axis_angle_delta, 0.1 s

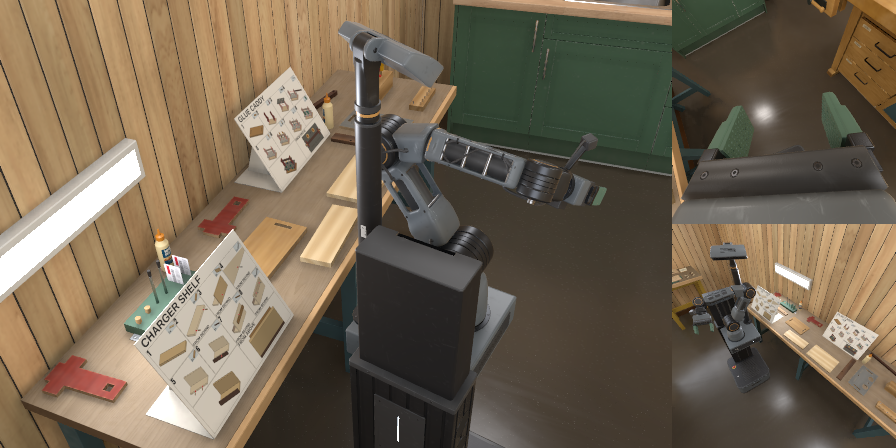R 218 -187 486, 83 -24 -50, -27 -96 3, 80. Base. Camera -1010 -423 1305, 64 46 -61, 55 -83 -5

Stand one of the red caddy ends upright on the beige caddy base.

position: -0.1 0.0 0.0
base: -4.7 0.0 -1.3
